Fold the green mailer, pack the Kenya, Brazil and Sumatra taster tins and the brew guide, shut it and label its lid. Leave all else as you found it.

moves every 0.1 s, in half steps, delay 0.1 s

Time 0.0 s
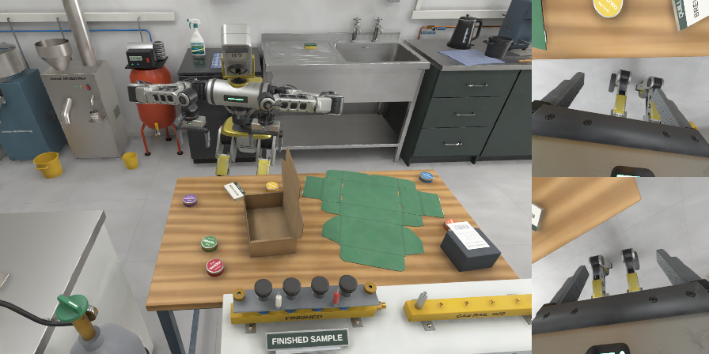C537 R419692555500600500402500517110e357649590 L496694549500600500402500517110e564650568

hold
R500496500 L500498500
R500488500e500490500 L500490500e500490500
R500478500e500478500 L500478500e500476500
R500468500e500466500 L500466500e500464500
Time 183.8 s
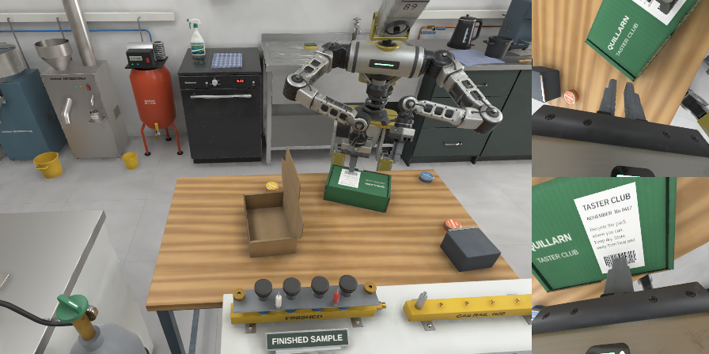C537 R584705526499600497405500531000e524629561 L623687520487590459493540591014e701646531

R500466500
R500478500
hold
hold
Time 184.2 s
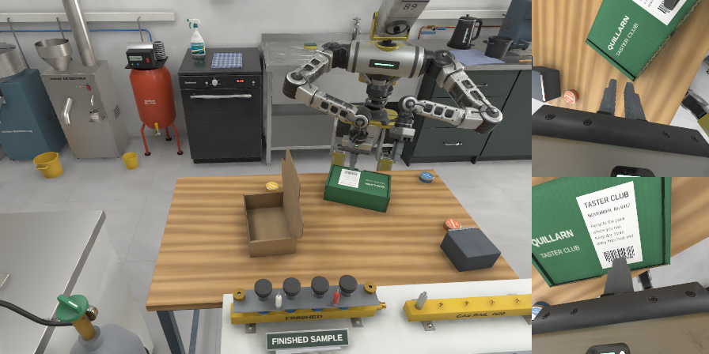C537 R584700526499600497405500531000e523627561 L623687521487590459493540591014e701646531

hold
R467460511483496505540 L500500500500500500540
R434418523465492511540 L500500500500500500540
R419398528457492511540 L500500502500500500540
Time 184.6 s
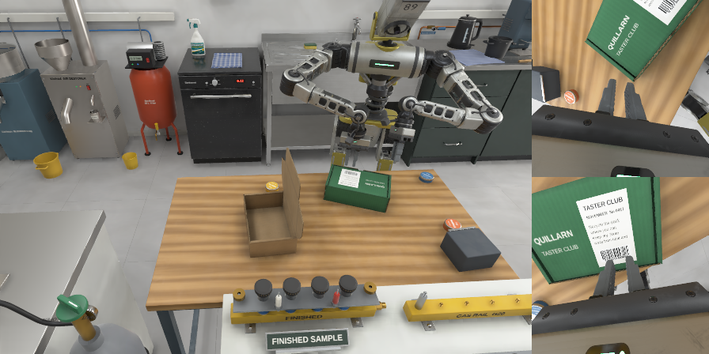C537 R578692528496599484404500528040e516621566 L623687520487590459493540591047e701646531

R427406526459494512540 L500500502500500500540
R456442515474496507540e459466551 L500500500500500500540
R485480505491498504530 L500500500500500500525
R498500500
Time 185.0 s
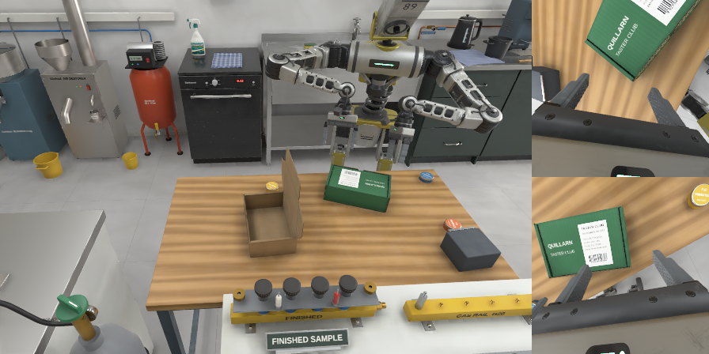C537 R568679532491593465403500524110e506614577 L623687521487590459493540591110e701646531

hold
hold
hold
hold
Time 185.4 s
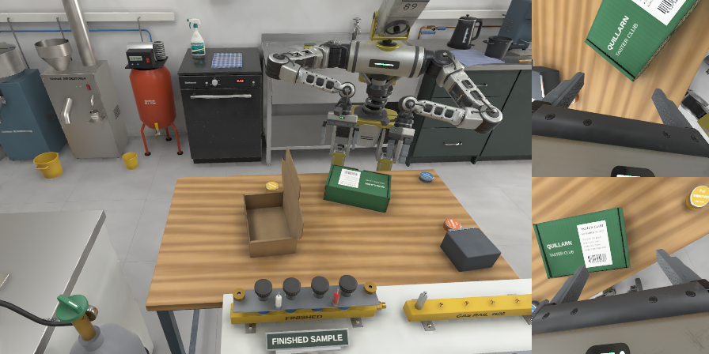C537 R568679532491593465403500525110e506614577 L623687521487590460493540591110e701646531

hold
hold
hold
hold
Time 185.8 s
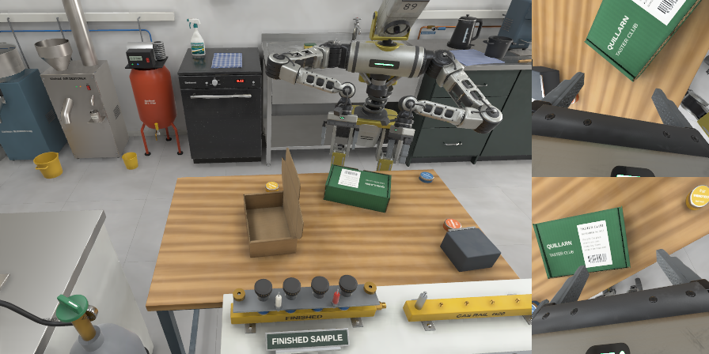C537 R568679532491593465403500525110e506614577 L623687521487590460493540591110e701646531

done
